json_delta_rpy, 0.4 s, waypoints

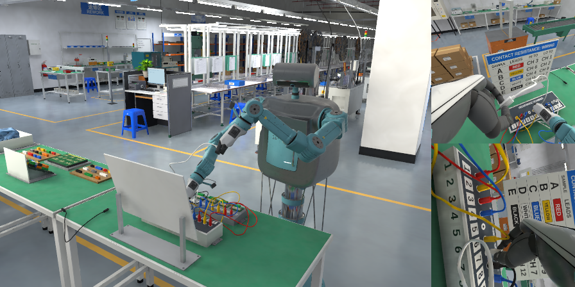R 664 -147 101, 42 -38 -82, 77 62 10, 0, tips 15 37 124, 17 57 126, 6 45 63. L 596 61 407, -11 -58 -81, -91 -26 31, 1, tips 19 -35 106, 19 -56 107, 6 -45 62. Base. Camera 1469 1046 832, -62 -73 -28, -76 65 1

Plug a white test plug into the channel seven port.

{"right": {"position": {"x": -3.8, "y": -1.3, "z": -15.5}, "rotation": {"roll": 0.1, "pitch": 0.0, "yaw": 0.0}, "thumb": {"thumb_x": 7.4, "thumb_y": 34.1, "thumb_z": -17.0}, "index": {"index_x": 6.0, "index_y": -31.5, "index_z": -17.5}, "middle": {"middle_x": 0.0, "middle_y": 0.0, "middle_z": -0.1}}, "left": {"position": {"x": 0.4, "y": 0.0, "z": -0.1}, "grip": 0.00, "thumb": {"thumb_x": 1.5, "thumb_y": -14.9, "thumb_z": -7.0}, "index": {"index_x": 3.7, "index_y": 16.6, "index_z": -12.9}, "middle": {"middle_x": 0.0, "middle_y": 0.5, "middle_z": 0.4}}, "base": {"forward": 0.1, "left": 0.1, "turn_left": 0.0}}
